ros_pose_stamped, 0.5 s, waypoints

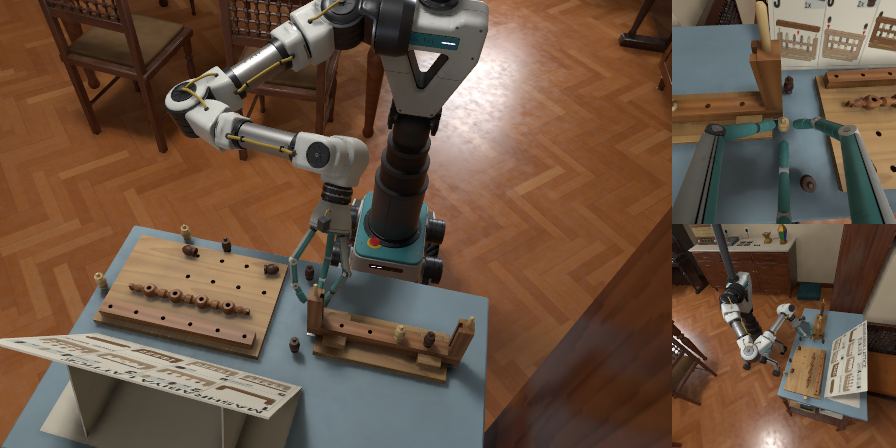R 600 -152 845, 64 -6 -77, -46 -83 -32, 31, tips 0 -22 199, 19 11 199, -19 11 199. Base. Camera 1143 -52 1758, -63 -8 -77, -18 98 5
pose: {position: {x: 0.6003, y: -0.1516, z: 0.8447}, orientation: {x: -0.896, y: 0.286, z: -0.332, w: 0.075}}
gripper: {position: 0.0312}
thumb: {thumb_x: 0.0000, thumb_y: -0.0217, thumb_z: 0.1988}
index: {index_x: 0.0194, index_y: 0.0110, index_z: 0.1991}
middle: {middle_x: -0.0191, middle_y: 0.0109, middle_z: 0.1991}
base: {forward: 0.0000, left: 0.0000, turn_left: 0.000}

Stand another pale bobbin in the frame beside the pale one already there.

pose: {position: {x: 0.6126, y: -0.1524, z: 0.8307}, orientation: {x: -0.895, y: 0.286, z: -0.333, w: 0.076}}
gripper: {position: 0.0313}
thumb: {thumb_x: 0.0000, thumb_y: -0.0212, thumb_z: 0.1988}
index: {index_x: 0.0194, index_y: 0.0111, index_z: 0.1991}
middle: {middle_x: -0.0192, middle_y: 0.0109, middle_z: 0.1991}
base: {forward: 0.0000, left: 0.0002, turn_left: 0.000}
